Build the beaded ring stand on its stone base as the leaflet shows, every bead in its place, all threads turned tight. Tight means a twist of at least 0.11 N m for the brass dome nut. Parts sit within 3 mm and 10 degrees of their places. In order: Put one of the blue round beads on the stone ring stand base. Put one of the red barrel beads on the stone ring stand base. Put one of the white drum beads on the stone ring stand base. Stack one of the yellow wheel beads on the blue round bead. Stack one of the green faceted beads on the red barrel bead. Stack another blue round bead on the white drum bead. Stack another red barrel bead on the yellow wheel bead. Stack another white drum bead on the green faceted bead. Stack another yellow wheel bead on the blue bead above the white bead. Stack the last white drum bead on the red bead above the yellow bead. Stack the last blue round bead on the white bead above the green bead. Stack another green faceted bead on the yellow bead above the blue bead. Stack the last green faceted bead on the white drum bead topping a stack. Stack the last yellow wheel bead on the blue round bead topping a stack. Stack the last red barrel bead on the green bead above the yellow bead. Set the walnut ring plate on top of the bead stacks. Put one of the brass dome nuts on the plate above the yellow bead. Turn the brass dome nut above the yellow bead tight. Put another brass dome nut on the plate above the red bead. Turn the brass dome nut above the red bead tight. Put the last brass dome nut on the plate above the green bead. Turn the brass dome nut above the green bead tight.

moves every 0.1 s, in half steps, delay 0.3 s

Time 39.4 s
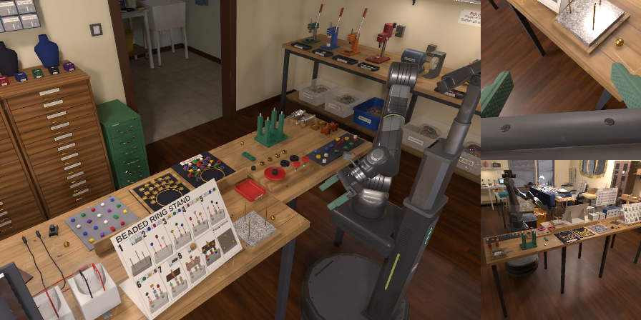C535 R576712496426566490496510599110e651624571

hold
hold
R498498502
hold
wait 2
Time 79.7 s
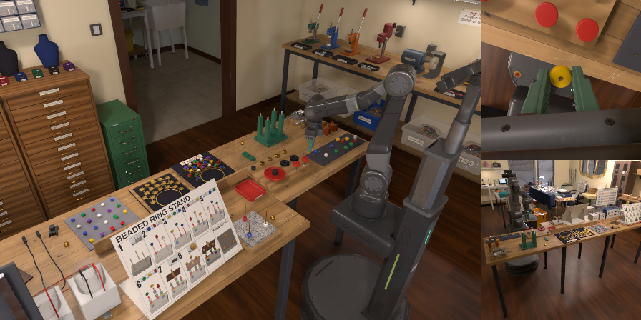C535 R581727604501600501541499591024e648623557

R432478398
R431496396
R428510398
R428520398
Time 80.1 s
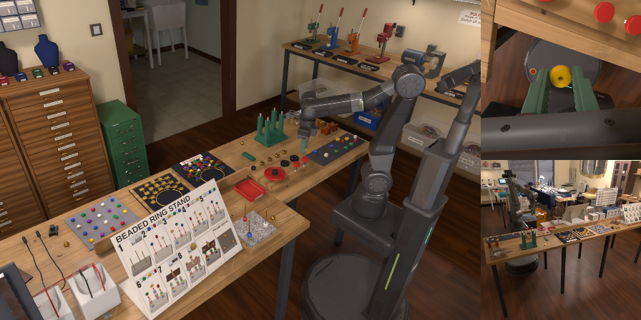C535 R568716582500600501541499591024e649623558

R426524398
R426522400
R428522400
R428524398
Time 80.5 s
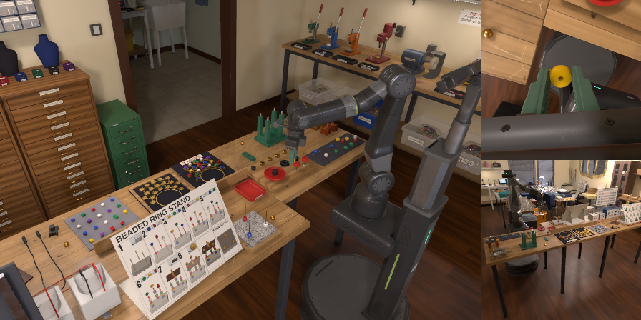C535 R552719559501600501541499591024e635624556

R428524398
R428524400
R428522400
R428522400
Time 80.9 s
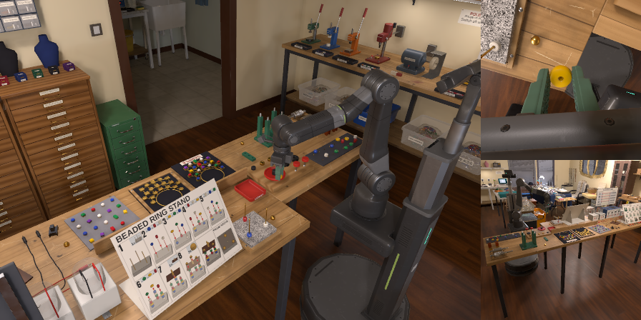C535 R536723537501600501541499591024e618628547

R428524400
R430524402
R442520417
R456516439
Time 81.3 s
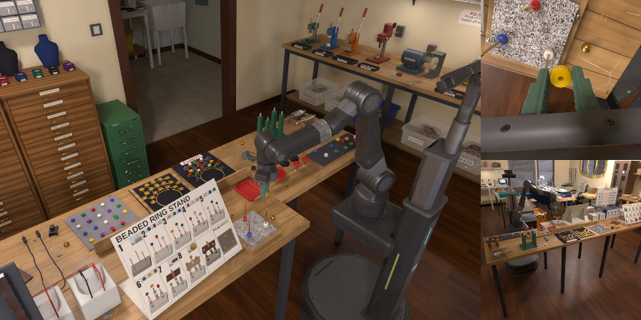C535 R520728515501600500541499591024e601636535

R477508467
R493502491
hold
hold
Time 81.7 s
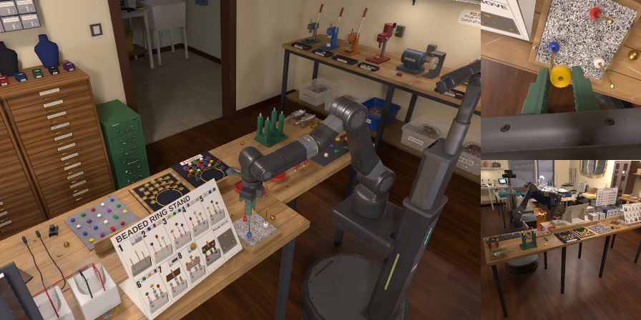C535 R509732498501600500541500591024e592644527

hold
hold
hold
R504498502
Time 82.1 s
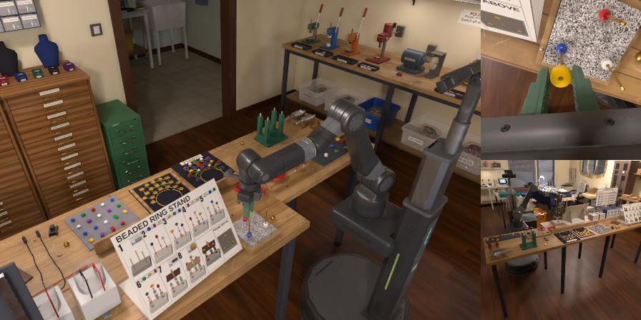C535 R508732498500600500541500591024e592644527

hold
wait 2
R506512501
R508524499
R506524499
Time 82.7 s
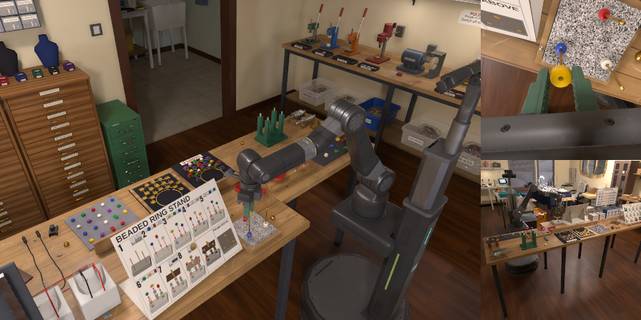C535 R509732498500600500541500591024e592644527

R504520500
R502530502
R502544502
R502560502
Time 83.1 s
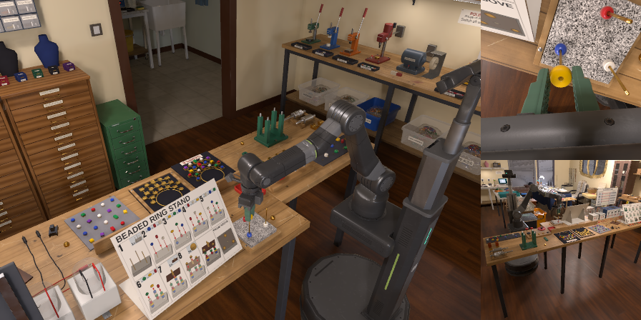C535 R510738498500600500541500591024e591644526

R502566500
R502558500
R502540502
R502520502
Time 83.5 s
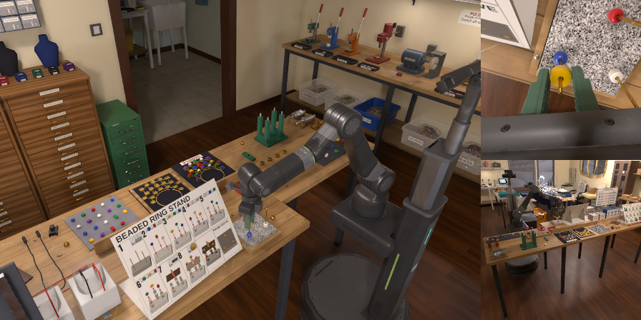C535 R510750498501600500541500591024e587648524

hold
hold
hold
hold
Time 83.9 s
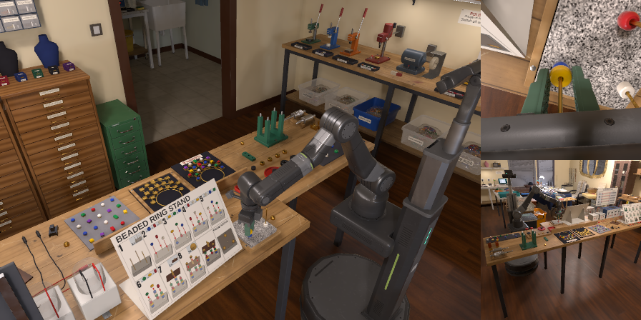C535 R510756498500600500541500591024e585650523

R502498502500500500510
R502500502500500500509
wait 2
R502492500
R502466500
R502436502500500502495
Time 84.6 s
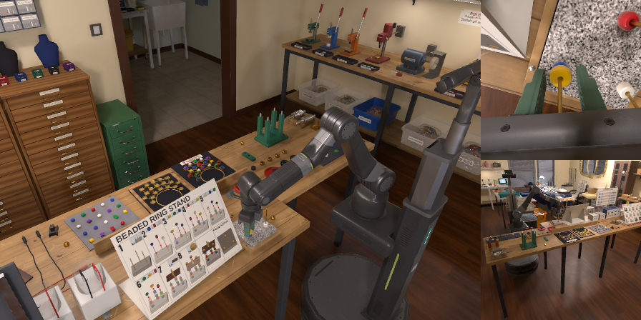C535 R510756498500600500541500591033e585650523

R505406507
R512392515
R539416546
R566456579500498498500
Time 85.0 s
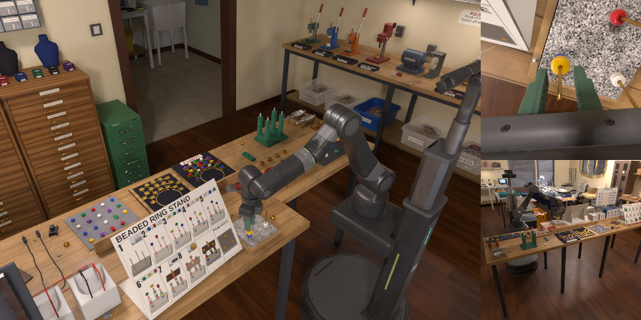C535 R511740499499600500541500591028e590645526

R578478595500496498500
R580488597
R580498599502496500500
R580508599502496500500
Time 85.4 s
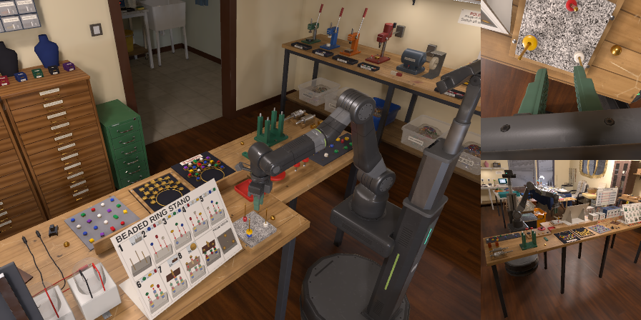C535 R525730516500600500540500592028e604634537

R580514597500496498500
R580516597500496498500
R580518599500496500500
R580518599502496500500
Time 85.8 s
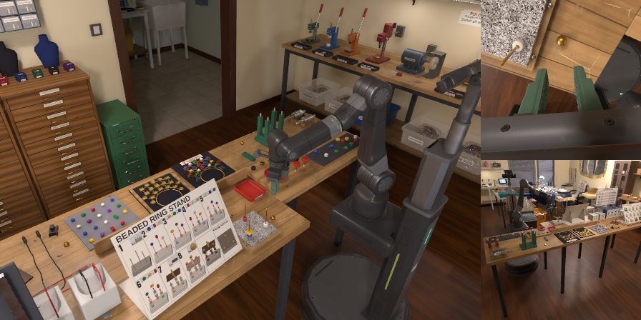C535 R542732537500600500537500593028e620627548

R578518599502496500500
R578518597
R578518599502498498500
R578518599502496498500
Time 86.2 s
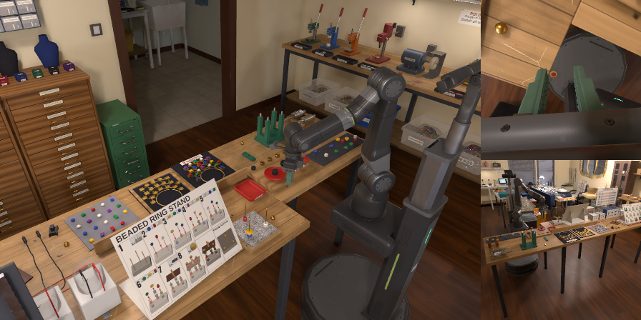C535 R557736556500600500534501594028e634624555

R578518599500496500500
R578518599502496500500
R578518599502496498500
R578518597502496498500
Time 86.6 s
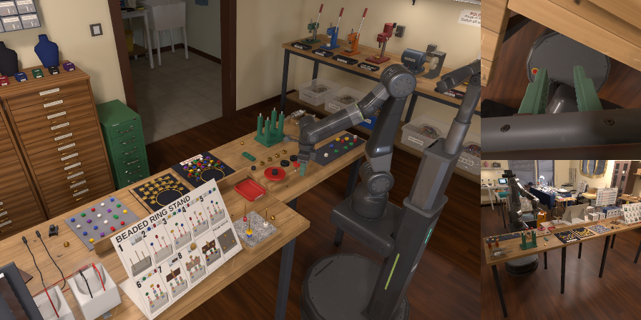C535 R577740581499600499532501595028e644623558

R578518599
R578518599502496498500
R578518599502496498500
R576518601502496498500
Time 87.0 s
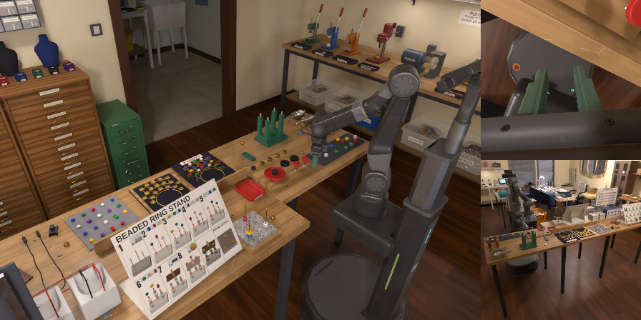C535 R592744600499600499530501595028e647623558

R578518601502496498500
R578518601
R578518601502496498500
R578518599502496498500
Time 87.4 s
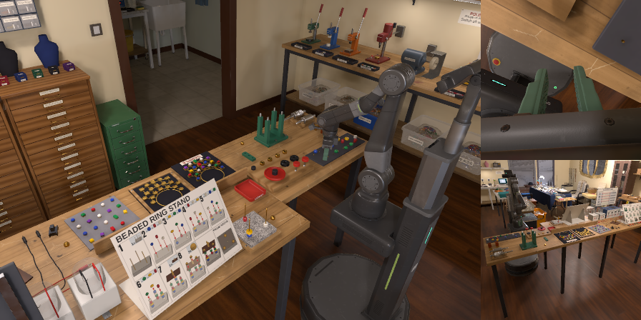C535 R609748621500600499527501596028e641624564

R578518599502496498500
R578518601502496498500
R578518601502496498500
R576518597
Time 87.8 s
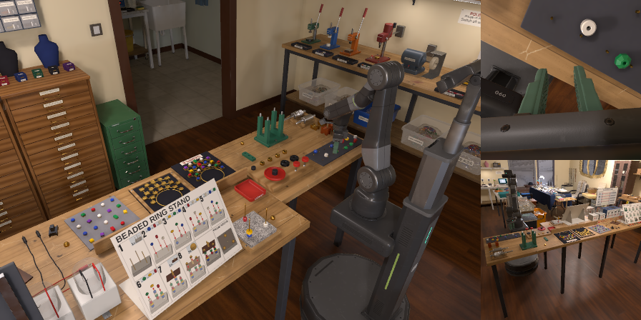C535 R627752643499600499524501597028e637626580

R566516581502498498500
R550512562502498498500
R526506535502498498500
hold
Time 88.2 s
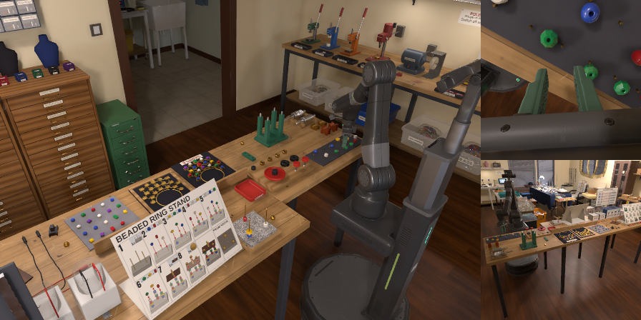C535 R644756665499600499522501598028e639631598

hold
hold
hold
hold
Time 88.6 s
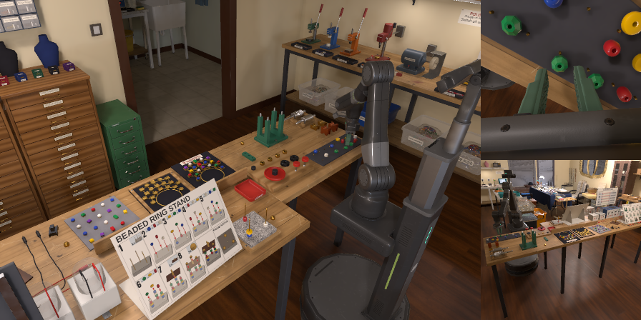C535 R646757668500600500521500598028e640633602

R498498498
R498498496
hold
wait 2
R500516498
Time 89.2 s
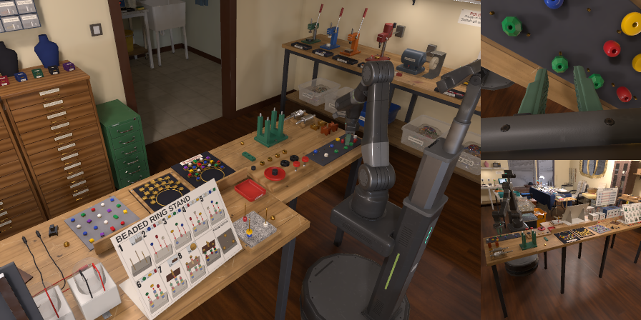C535 R646756667500600500521500598028e640633602

R500532496
R500536498
R500532498500500500487
R500518498
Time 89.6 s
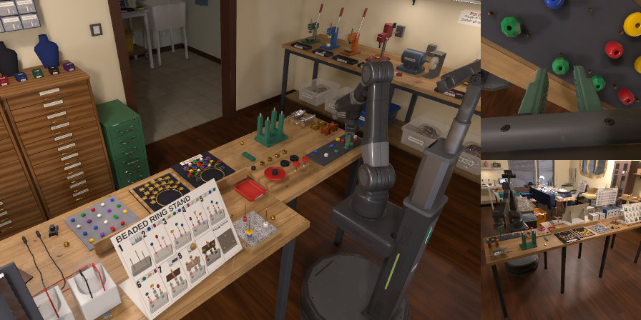C535 R646760667500600500521500598028e639634604

hold
R498498498
R498494498
R498468498
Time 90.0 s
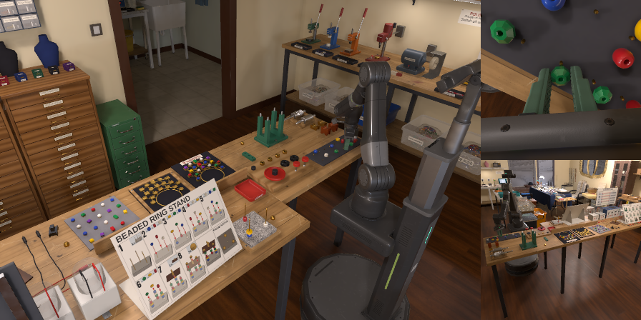C535 R646765667500600500521500598021e639636607

R491440489
R464438458500502500500
R433452429500504500500
R417466413500504500500
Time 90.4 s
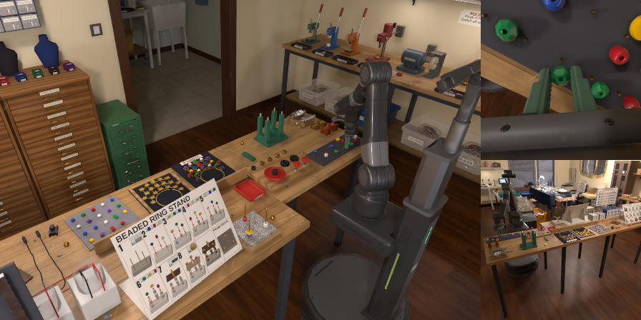C535 R645758666500600500521500598021e639633602

R415474409
R413478406498504502500
R413478408498506502500
R413478408
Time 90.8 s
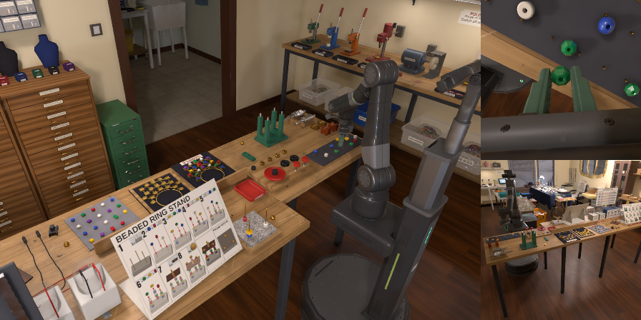C535 R629750649501600501524499597021e637627582

R413478406498504502500
R413478408498506502500
R411478408
R411478408498504502500
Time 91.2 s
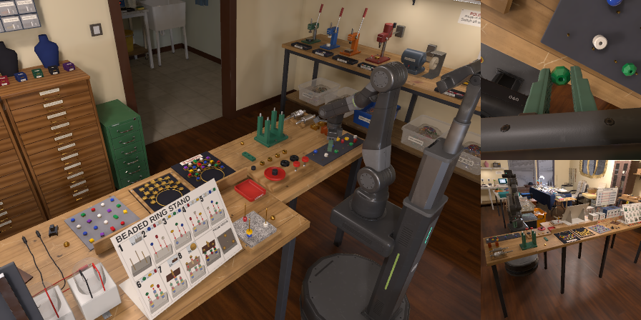C535 R609745629501600501527499596021e639624567

R413478408500506502500
R413478408
R411478410498504502500
R411478410
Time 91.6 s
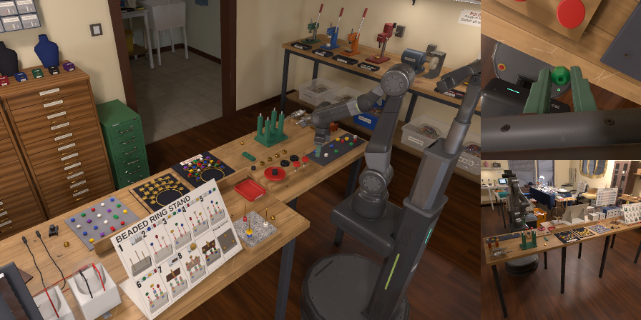C535 R588739606501600501531498595021e644623560

R411478408498504502500
R411478408498506502500
R411478410498506500500
R411478410498504500500
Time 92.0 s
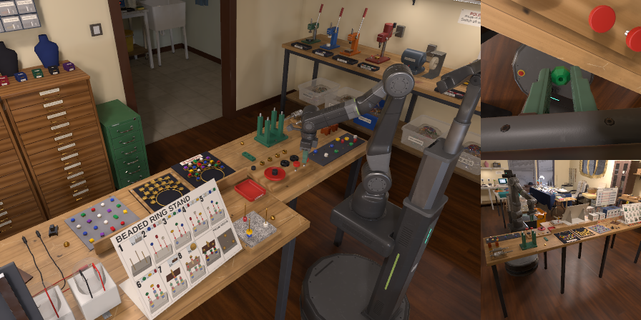C535 R571735588500600501534499594021e641623559

R411478408498504502500
R413478408498504502500
R411480410498504500500
R411486410498506500500
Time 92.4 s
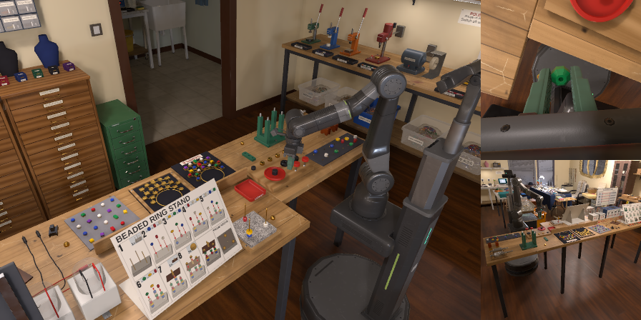C535 R551730568500600501537499593021e631625557

R411492408
R411502408498504502500
R409512410498504502500
R411518410500504502500
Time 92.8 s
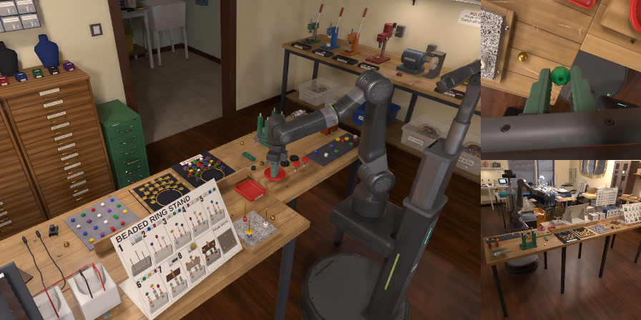C535 R532726547501600501540499591021e615628550

R415520413500504502500
R427518426498504500500
R445516446
R471508471
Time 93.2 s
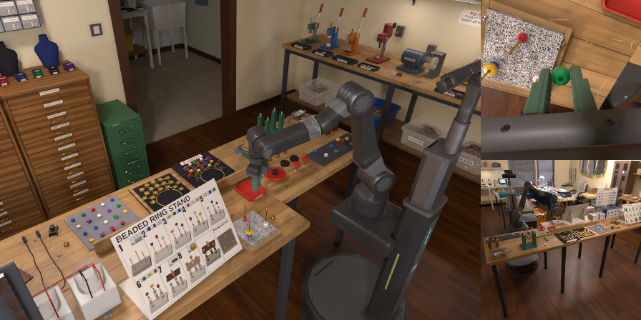C535 R510730525500600501544499590021e598637540

R491502491
R500500502500502502500
R502500502
R502500500500500500500
